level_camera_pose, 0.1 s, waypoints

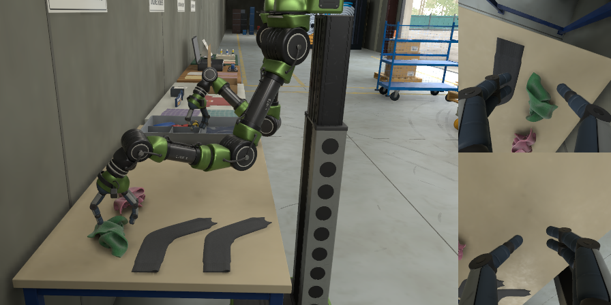R -139 509 1860, 0 100 0, 77 0 64, 38, tips 0 -28 146, 12 27 147, -12 27 147. L -322 583 1089, 0 100 0, -98 0 -19, 73, tips 0 45 145, 12 -45 147, -12 -45 147. Base. Camera 1556, 1 32 95, 100 -2 0
R465627715500600500577500564038t500500500i500500500m500500500 L419646522500600500402500481073t500500500i500500500m500500500 B500500500

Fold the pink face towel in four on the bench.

R463630710500600500577500563044t500497500i500503500m500503500 L419646527500600500402500482050t500488500i500512500m500512500 B500501500
